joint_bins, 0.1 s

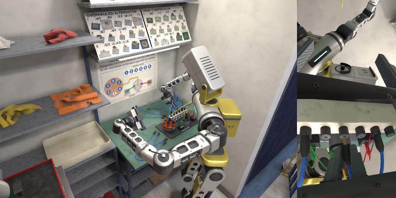R joints 62 96 -93 98 -72 94 26, 167 -466 123, -57 31 -76, -48 -88 0, 14. L joints 83 33 -76 77 -15 92 -130, 387 38 413, -69 -71 -13, 41 -53 74, 110. Torso joints 475. Base. Camera 342 911 1043, 4 -86 -52, -100 -5 -1

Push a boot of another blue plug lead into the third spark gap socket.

128 128 128 128 128 128 128 0 128 128 128 128 128 128 128 255 128 128 128 128
